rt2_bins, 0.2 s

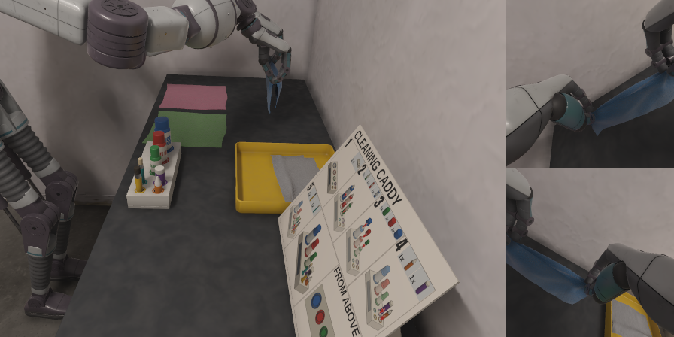R 858 52 185, 8 0 -100, 100 -2 8, 0, tips 22 52 151, 28 70 154, 6 57 150. L 855 259 186, 7 0 -100, -100 1 -7, 0, tips 23 -58 151, 29 -77 153, 6 -66 154. Base. Camera 716 -1167 611, 6 84 -54, 100 -4 6

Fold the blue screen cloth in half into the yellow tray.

0 130 106 129 129 126 128 255 128 128 128 128 128 128 128 128 128 130 106 129 129 125 128 255 128 128 128 128 128 128 128 128 128 128 128 128
